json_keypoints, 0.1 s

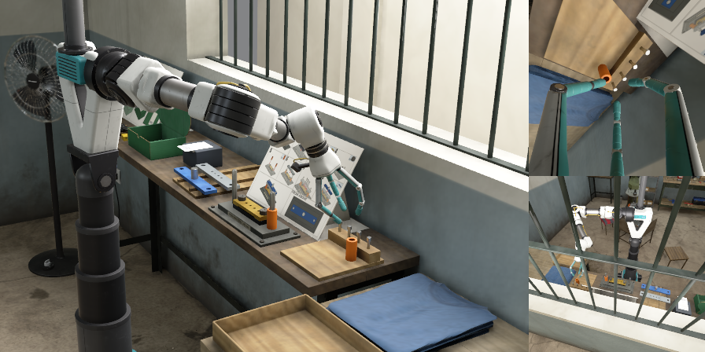R 483 -516 144, 40 -16 -90, 91 -1 41, 50, tips 0 -31 200, 27 16 199, -27 16 199. Base. Camera -883 -1799 916, 60 72 -34, 77 -64 1
{"arm": {"points": [434.6, -497.3, 252.0, 451.2, -516.0, 129.5, 515.0, -516.5, 158.2], "thumb": [0.0, -31.3, 199.7], "index": [27.2, 15.9, 199.4], "middle": [-27.0, 15.8, 199.3]}, "base": [0.0, 0.0, 0.000]}

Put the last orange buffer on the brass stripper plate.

{"arm": {"points": [436.3, -517.8, 215.2, 455.5, -534.3, 92.8, 518.4, -539.0, 123.4], "thumb": [0.0, -31.1, 199.2], "index": [26.7, 16.3, 199.4], "middle": [-26.8, 16.0, 199.3]}, "base": [0.1, 0.0, 0.000]}
